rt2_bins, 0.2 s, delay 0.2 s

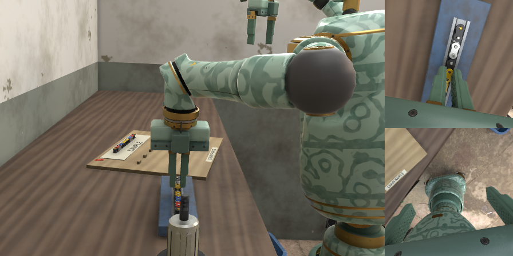R 394 -118 1172, 0 0 -100, 0 -100 0, 110. L 260 450 902, 6 -8 -100, -76 -64 0, 9. Camera -229 1091 1205, 57 -79 -23, -81 -59 5

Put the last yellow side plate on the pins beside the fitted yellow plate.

0 128 128 128 128 128 128 0 128 128 127 128 128 128 239
